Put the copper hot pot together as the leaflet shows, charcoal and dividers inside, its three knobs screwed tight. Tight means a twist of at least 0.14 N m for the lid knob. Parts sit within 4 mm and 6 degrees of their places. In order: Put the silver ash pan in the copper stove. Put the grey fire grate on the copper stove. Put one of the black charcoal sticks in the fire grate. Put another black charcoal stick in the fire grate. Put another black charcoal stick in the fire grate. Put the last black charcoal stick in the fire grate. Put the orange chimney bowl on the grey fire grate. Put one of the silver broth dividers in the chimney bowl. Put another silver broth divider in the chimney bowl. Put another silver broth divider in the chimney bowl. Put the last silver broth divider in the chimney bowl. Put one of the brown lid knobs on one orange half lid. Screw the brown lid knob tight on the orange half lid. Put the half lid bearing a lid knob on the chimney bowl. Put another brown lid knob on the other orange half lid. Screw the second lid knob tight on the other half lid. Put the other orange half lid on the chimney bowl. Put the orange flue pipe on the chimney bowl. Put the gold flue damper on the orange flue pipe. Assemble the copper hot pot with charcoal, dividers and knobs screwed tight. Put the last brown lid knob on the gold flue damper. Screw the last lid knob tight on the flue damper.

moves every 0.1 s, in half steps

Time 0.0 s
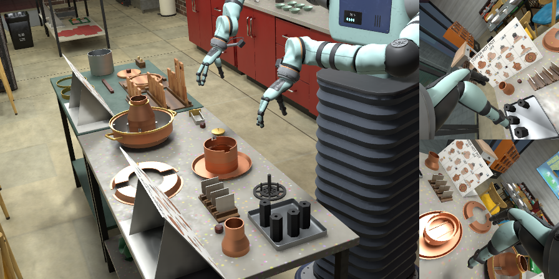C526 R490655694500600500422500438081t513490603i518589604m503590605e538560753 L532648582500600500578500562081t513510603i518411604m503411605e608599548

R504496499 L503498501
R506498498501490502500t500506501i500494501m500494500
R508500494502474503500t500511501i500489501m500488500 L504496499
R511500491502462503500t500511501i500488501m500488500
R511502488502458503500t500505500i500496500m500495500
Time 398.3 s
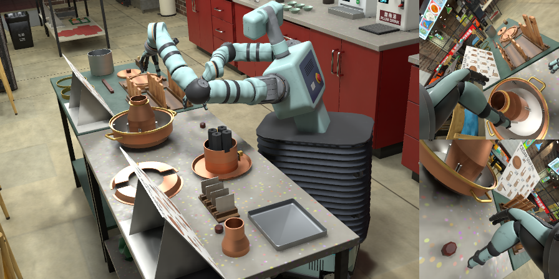C526 R468713774500600500405500532081t513489603i518589604m504590605e510672840 L429657738500600501565501424081t513511603i518411604m503410606e477655672

B523479499
B513488500
hold
hold
hold
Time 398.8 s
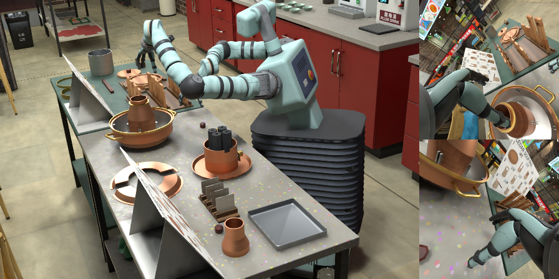C526 R464713782500600500405500532081t513489603i518589604m504590605e506671847 L426657747500600501565501424081t513511603i518411604m503410606e474655679

hold
hold
R501498504
hold
hold
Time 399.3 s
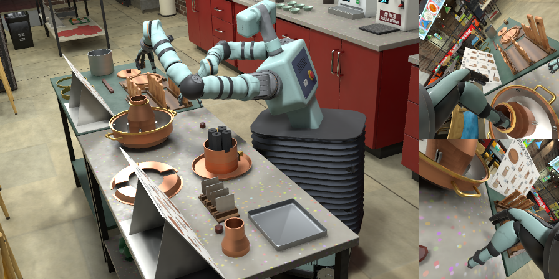C526 R463714783500600500405500532081t513489603i518589604m504590605e506672847 L425658748501600500564500424081t513511603i518411604m503410606e474655680

hold
hold
hold
hold
hold
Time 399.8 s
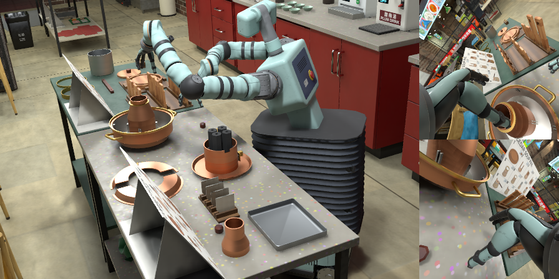C526 R464713782500600500405500532081t513489603i518589604m504590605e506672847 L425657747501600500565500424081t513511603i518411604m503410606e474655680

hold
hold
hold
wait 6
B497503500
B488511500
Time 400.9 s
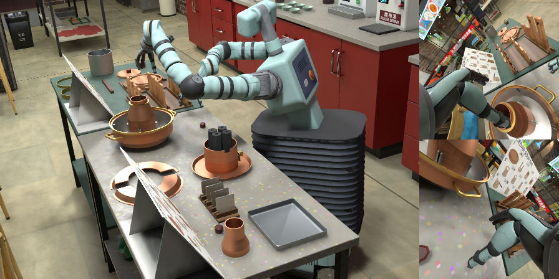C526 R464713782500600500405500532081t513489603i518589604m504590605e506672846 L425657747501600500565500424081t513511603i518411604m503410606e474655679

B478520500
B474524500
B478521500
B487512500
hold
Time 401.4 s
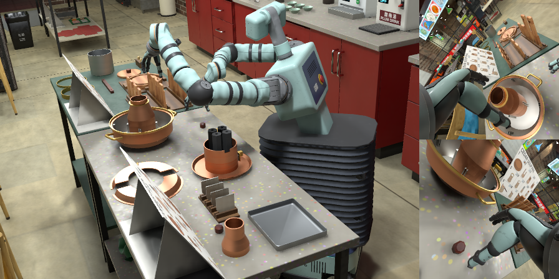C526 R471713766500600501405499532081t513489603i518589604m504590605e512672833 L432657731500600501565501424081t513511603i518411604m503410606e480655666

hold
hold
hold
hold
hold
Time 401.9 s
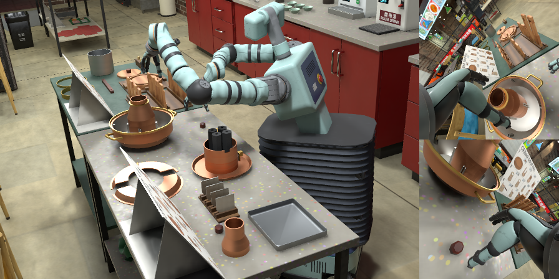C526 R470713768500600500405500532081t513489603i518589604m504590605e512672833 L432657733500600501565500424081t513511603i518411604m503410606e480655665

hold
hold
hold
hold
hold
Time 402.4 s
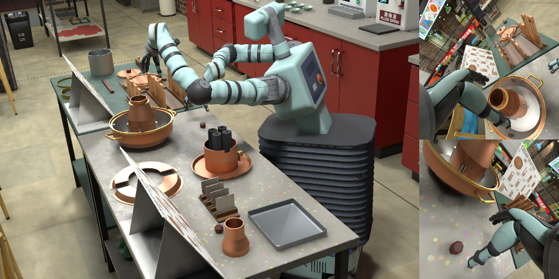C526 R470713768500600500405500532081t513489603i518589604m504590605e512672833 L431657733501600501564500424081t513511603i518411604m503410606e480655666

hold
B502499500
B509492500
B519483501
B526477501
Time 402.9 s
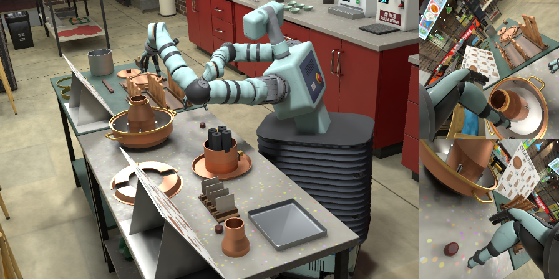C526 R468713772500600500405500532081t513489603i518589604m504590605e510672838 L429657737500600501565501424081t513511603i518411604m503410606e477655671

B526478500
B517486500
hold
hold
hold
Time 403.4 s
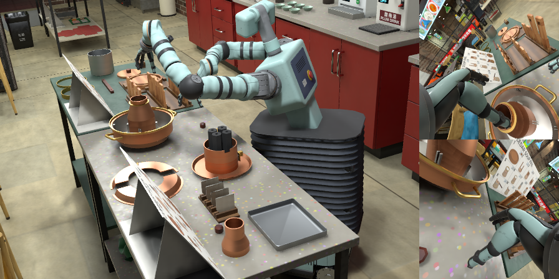C526 R463713782500600500405500532081t513489603i518589604m504590605e505671846 L424657748501600500565500424081t513511603i518411604m503410606e474655679

hold
hold
hold
hold
hold
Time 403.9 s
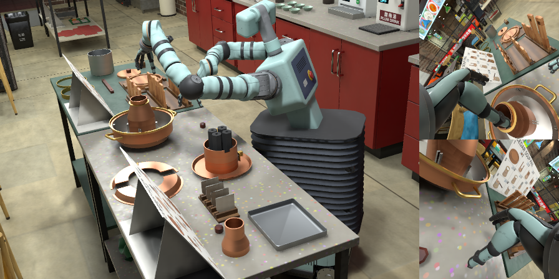C526 R463714782500600500405500532081t513489603i518589604m504590605e505672847 L424657747501600500565500424081t513511603i518411604m503410606e473655679

hold
hold
hold
hold
hold
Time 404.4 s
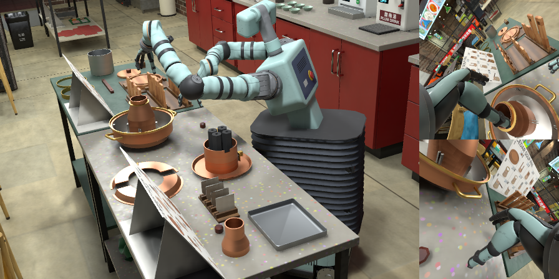C526 R463713782500600500405500532081t513489603i518589604m504590605e505672847 L424657747501600500565500424081t513511603i518411604m503410606e473655679

hold
hold
hold
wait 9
B499501500
B493506500
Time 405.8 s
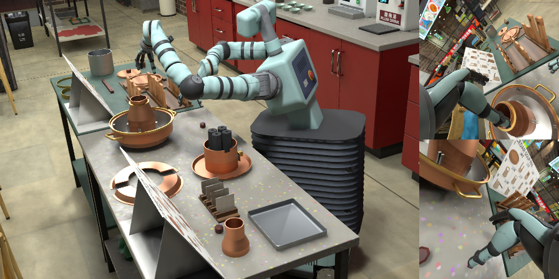C526 R463713782500600500405500532081t513489603i518589604m504590605e505672846 L424657747501600500565500424081t513511603i518411604m503410606e473655679

B482515500
B475521499
B475521499
B482515500
hold
